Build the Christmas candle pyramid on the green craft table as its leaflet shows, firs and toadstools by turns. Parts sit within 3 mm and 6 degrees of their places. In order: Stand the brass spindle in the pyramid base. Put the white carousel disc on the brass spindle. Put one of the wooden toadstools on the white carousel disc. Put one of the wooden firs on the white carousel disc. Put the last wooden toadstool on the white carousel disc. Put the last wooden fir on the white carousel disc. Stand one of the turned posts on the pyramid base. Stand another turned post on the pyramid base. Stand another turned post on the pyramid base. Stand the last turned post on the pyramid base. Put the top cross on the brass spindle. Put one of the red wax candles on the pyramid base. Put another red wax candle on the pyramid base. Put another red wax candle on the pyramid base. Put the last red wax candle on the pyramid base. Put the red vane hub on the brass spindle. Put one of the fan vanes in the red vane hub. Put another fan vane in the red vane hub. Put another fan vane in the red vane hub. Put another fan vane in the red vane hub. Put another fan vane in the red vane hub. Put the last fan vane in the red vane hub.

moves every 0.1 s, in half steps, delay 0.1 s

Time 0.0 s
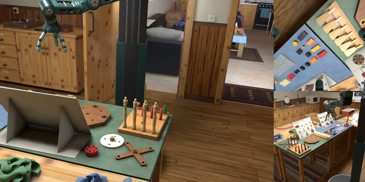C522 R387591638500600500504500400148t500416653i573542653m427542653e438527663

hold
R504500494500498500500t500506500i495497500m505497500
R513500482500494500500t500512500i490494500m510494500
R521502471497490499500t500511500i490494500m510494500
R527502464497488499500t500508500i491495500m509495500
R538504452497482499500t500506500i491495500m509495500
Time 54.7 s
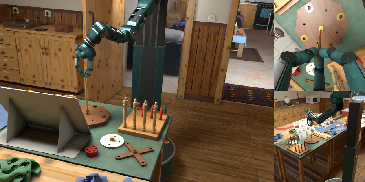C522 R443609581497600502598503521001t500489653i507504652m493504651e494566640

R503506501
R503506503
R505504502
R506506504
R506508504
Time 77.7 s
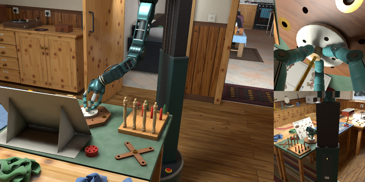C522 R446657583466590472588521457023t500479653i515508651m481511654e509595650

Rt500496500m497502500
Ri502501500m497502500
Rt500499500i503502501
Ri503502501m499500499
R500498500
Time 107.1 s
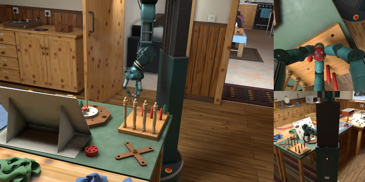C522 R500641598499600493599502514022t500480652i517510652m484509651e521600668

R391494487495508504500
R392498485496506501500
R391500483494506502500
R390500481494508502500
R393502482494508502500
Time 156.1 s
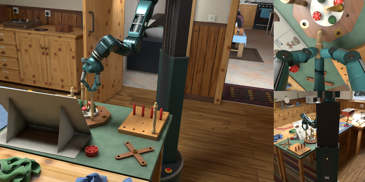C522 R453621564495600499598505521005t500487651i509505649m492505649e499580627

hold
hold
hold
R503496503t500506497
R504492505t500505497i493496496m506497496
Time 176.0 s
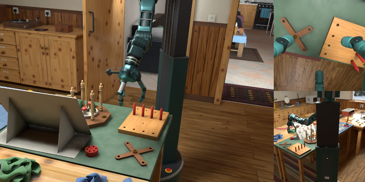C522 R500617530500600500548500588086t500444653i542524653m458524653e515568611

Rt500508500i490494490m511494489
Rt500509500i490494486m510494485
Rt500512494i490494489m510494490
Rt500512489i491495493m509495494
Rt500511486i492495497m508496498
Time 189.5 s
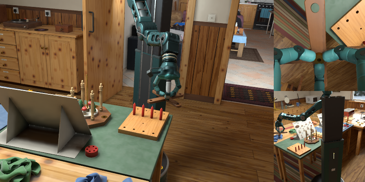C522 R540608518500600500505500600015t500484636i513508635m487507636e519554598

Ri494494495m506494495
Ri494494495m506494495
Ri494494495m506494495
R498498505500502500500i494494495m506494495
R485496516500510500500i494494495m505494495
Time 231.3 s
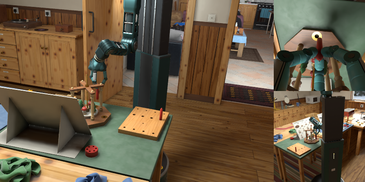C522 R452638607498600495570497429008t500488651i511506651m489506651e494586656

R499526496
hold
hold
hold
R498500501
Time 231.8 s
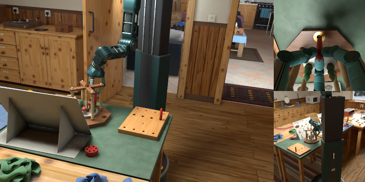C522 R451643606498600495567497426008t500488651i511506651m489506651e494585655

R498504501
R499508503
R501512502
R501512502
R500510500
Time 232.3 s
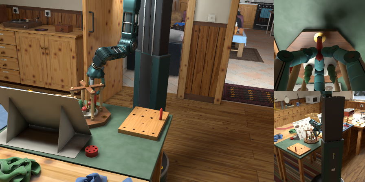C522 R451645606498600495567497426008t500488651i511506651m489506651e494585655

R500508500
R500506500
R500506500
R500508500
R500510500
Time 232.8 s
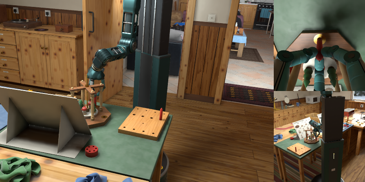C522 R451647606498600495567497426008t500488651i511506651m489506651e494585655

R500510500
R500510500
R500512500
R500512500
hold
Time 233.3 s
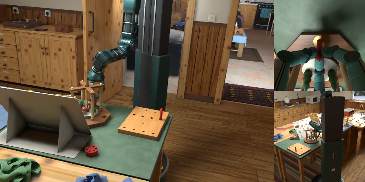C522 R451650606498600495567497426008t500488651i511506651m489506651e494585655

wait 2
Rt500510495i487493492m512493493
Rt500503499i495497498m504498498
Rt500499500i501500500m499500500
Rt500499500
Rt500498500i501501500m499501500
Rt500498500i502501500m498501500
Rt500495500i504502500m496502500
Rt500495500i504503500m495503500
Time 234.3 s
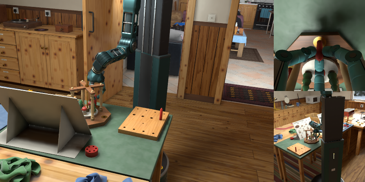C522 R451650606498600495567497426016t500483652i514508652m486508651e494585655

Ri504502501m496502501
Rt500498501
hold
hold
R499498498
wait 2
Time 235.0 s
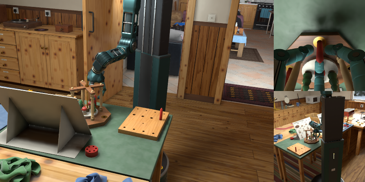C522 R451650606498600495567497426025t500479653i518510652m482510652e494585655

hold
R500480500t500499500i502501500m499501500
R501462502
R503456503t500499500
R508464505
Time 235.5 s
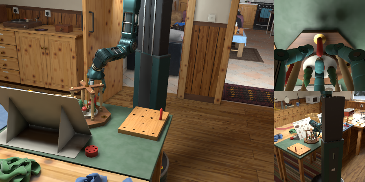C522 R451644606498600494567497426027t500478653i519511652m481511652e494585656

R521480516
R540498526502498499500
R562516528504492500500
R579526522503486501500
R585530500502478499500
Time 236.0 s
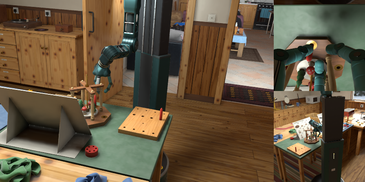C522 R464644612497600496571499430028t500478653i519511652m481511652e498586664

R587526476502470499500
R587522453502464499500
R588516439502460499500
R590508432501460497500
R590502432501460497500
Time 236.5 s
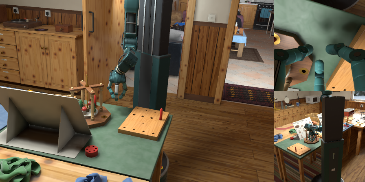C522 R486649600498600498589501455028t500478653i520511652m481511652e497586659

R592496438501460497500
R596492443502460499500
R598486448502462499500
R600482452501464497500
R600478459501466497500
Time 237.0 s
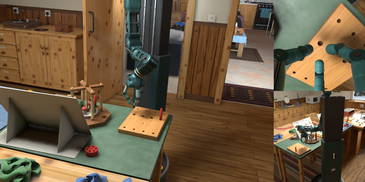C522 R511647586498600499599502488028t500478653i520511652m481511652e504584645

R601474462501468497500
R599472463501470497500
R597472464501472497500
R586480468502476499500
R569490474502480499500
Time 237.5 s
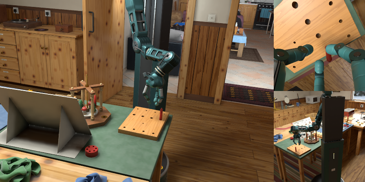C522 R536640576499600500599501515028t500478653i520511652m481511652e517578633

R543504484499488498500
R521514494499494498500
R506512500
R500504500
hold
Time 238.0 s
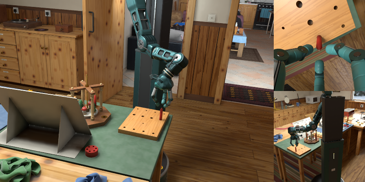C522 R543642574500600500598500521028t500478653i520511652m481511652e521576630

hold
R500520500
R500538500
R500544500
R501536497499500498500
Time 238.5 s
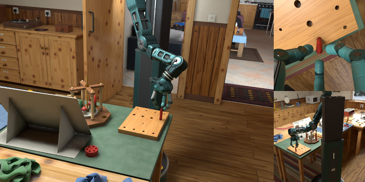C522 R543648574500600500598500521028t500478653i520511652m481511652e521576629

R501522497
hold
hold
hold
Rt500506500i495497500m504498500
Ri491495500
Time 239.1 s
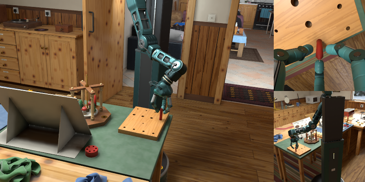C522 R543651574500600500598500521026t500479653i519511653m482511652e522575628

Rt500506500i496497500m504498500
Rt500505500i495497500m504497500
Rm504497500
Rt500503499i496498499m503498499
Rt500508496i491495494m508495495
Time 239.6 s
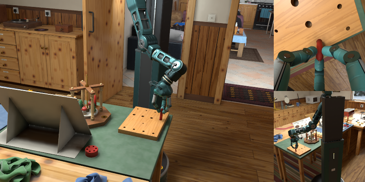C522 R543651574500600500598500521012t500487653i512507653m487508653e522575628

Rt500509495i488493493m511494494
Rt500508496i490494494m509495495
Rt500508496i489494494m510494494
Rt500510495i487493493m512493493
Ri486492492m513493493
Rt500511495
R500490500m514492492
R500472500t500511494i485492491
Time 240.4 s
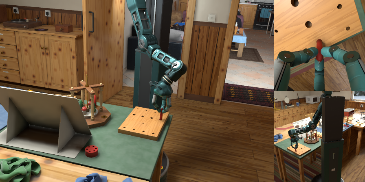C522 R543651574500600500598500521009t500489652i511506652m488507652e522575629

R498456501
R498448501
R492452501
R480464499501504502500t500512494i484491490m515491491
R458478496501510502500
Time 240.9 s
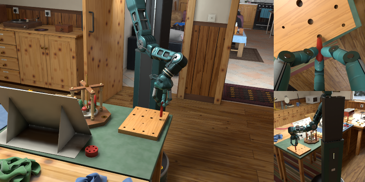C522 R542640574500600500598500521008t500489652i511506652m488507652e519577631

R431490494501514502500
R411496495501518502500
R398500495501522502500
R392502497501524502500
R393500499499526503500
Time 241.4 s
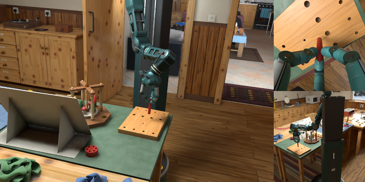C522 R521638573499600500600501505008t500489652i511506652m488507651e510580633

R393498499499528503500
R394498501499528503500
R394498501500530504500
R394498501500532504500
R394498503501534504500
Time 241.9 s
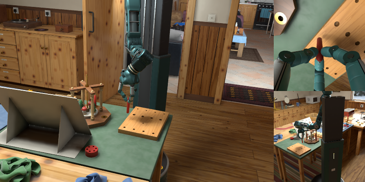C522 R493637573498600500598502479008t500489652i511506652m488507651e500581634

R397500504499534503500
R409506502499530503500
R428516501499522503500
R454524502501514502500t500511494i485492491m514492492
R479528501501508502500
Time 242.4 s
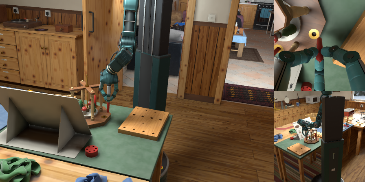C522 R470640574497600501589503455008t500489652i511506652m488507651e494580631

R496522500
R500512500
Ri484491490m515492491
hold
hold
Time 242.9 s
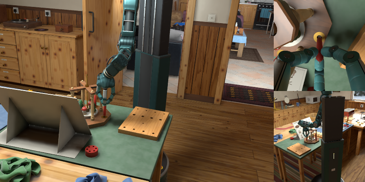C522 R468643574496600501588504453008t500489652i511506652m488507651e493580630

R500502500498500501500
R501506502
R500510504498500501500
R500510504498500501500
R499508503498500501500
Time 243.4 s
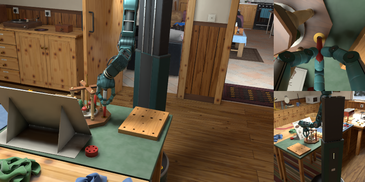C522 R468645575496600500588504453008t500489652i511506652m488507651e494580632

R501508502
R501506502
R500506500
R500508500
R500510500
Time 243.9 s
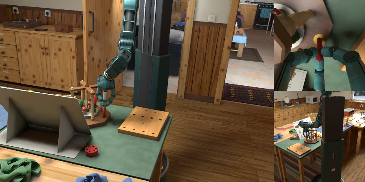C522 R468647575495600499588504453008t500489652i511506652m488507651e494580632

R500510500
R498510501
R498510501
R500510500
R499508498
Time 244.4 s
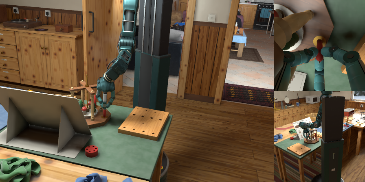C522 R468650575495600499588504453008t500489652i511506652m488507651e494580631

R500504500
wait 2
R500500500t500506497i492495496m508496496
Rt500499500i499500500m501500500
Ri501500500m499500500
Rt500499500i501501500m499501500
Rt500498499i502501499m498501499
Rt500498500m498501500
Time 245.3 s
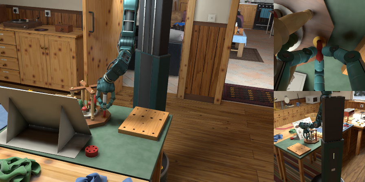C522 R468650575495600499588504453013t500486652i513507652m486508652e494580631

Rt500493500i505503500m495503500
hold
Rm497501501
hold
Ri501501500
R500498500
hold
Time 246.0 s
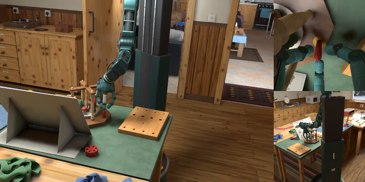C522 R468650575495600499588504453025t500479652i518510652m482511653e494580631

hold
hold
R500480500t500494501i505503501m495503500
R500458500t500488501i510506501m490506500
R502442495498496501500t500484500i514508500m486508500
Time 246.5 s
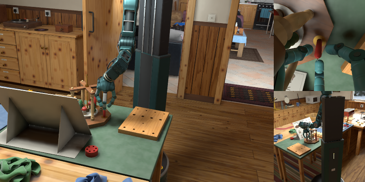C522 R468646575495600499588504453036t500473653i523513653m477513653e494580632

R508436488500488500500t500483500i515509500m484509500
R518426474502474499500t500487500i512507500m488507500
R528416455502460499500
R533412445504452499500
R533410441503446497500
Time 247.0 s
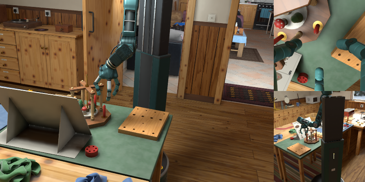C522 R473626566496600499597504478073t500455653i538522653m461522653e496579628

R531410439502444499500
R531410439502444499500
R531408439502444499500
R531408439501444497500
R531410439501442497500
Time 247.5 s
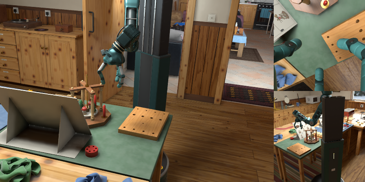C522 R481602551498600499596502528073t500455653i539522653m461522653e498572616

R530412438501442497500
R530410438500442500500
R529410440500442500500
R528416443499446498500
R523424449501452497500
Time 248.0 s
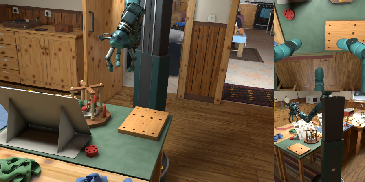C522 R489579534499600500569501572073t500455653i539522653m461522653e500560601

R517442460501464497500
R511462472499476498500
R504482488497488499500
R501494497
R501498502500500500500
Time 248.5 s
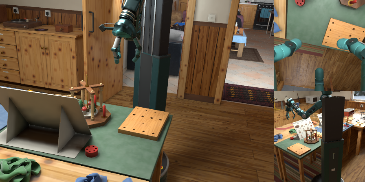C522 R492570528500600499553501584073t500455653i539522653m461522653e500554595

R501500502
B501500499
B510500494
B525500485
B539499476
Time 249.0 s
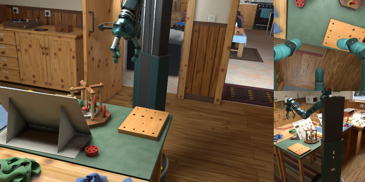C522 R488569527499600499555501583073t500455653i539522653m461522653e495554592

R484506491 B544499472
B539499475
B525500485
R512494508
hold
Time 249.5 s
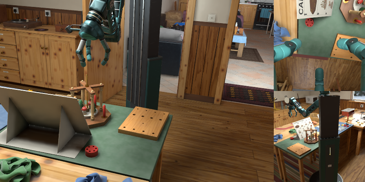C522 R460571516501600501561499579073t500455653i539522653m461522653e476554583

hold
hold
hold
hold
hold
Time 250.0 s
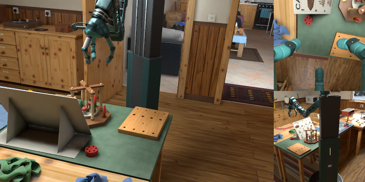C522 R464570518500600500561500579073t500455653i539522653m461522653e477554584

hold
hold
hold
hold
R494506496
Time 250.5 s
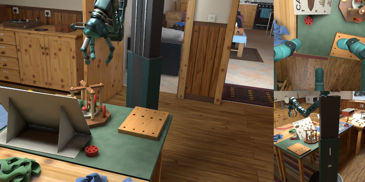C522 R464570519499600500561501579073t500455653i539522653m461522653e477554584

R495516498e500512500
R498524501e500524500
R503532503e499536498
R503538501e499542498
R500550500e501548502
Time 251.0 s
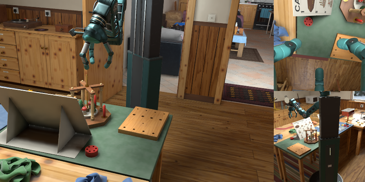C522 R464577518499600500561500579073t500455653i539522653m461522653e477561584

R497554499e500548504
R498554501e500548504
R500546500e501544502
R501540502e500540500
R503536501e499538498
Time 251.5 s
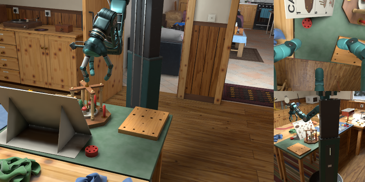C522 R464590518500600500561500579073t500455653i539522653m461522653e477572585

R500540500e500542500
R499544498e500542500
R498542501e500542500
R500540500e500542500
R500540500e500542500
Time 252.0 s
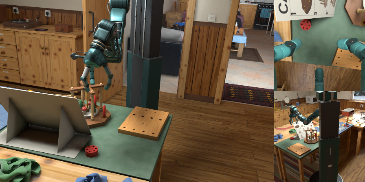C522 R464601518500600500561500579073t500455653i539522653m461522653e477583584

R500540500e500542500
R500542500e500544500
R500544500e500544500
R500544500e500544500
R501542502e500544500
